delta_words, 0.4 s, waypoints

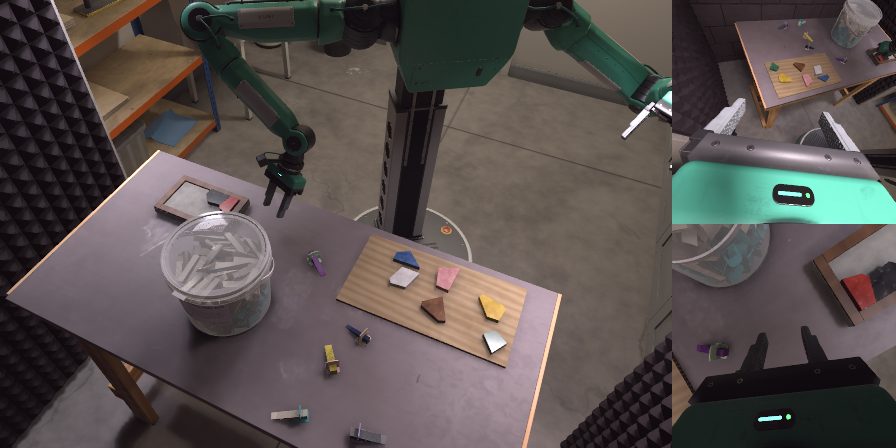R -167 1056 971, -36 87 -33, -67 0 74, 49. L 698 763 878, -65 63 -44, -59 -5 80, 110. Base. Camera 1149, 0 76 65, 100 0 0

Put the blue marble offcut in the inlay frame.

R right 82 near 34 ccw 26 L right 0 B500500500
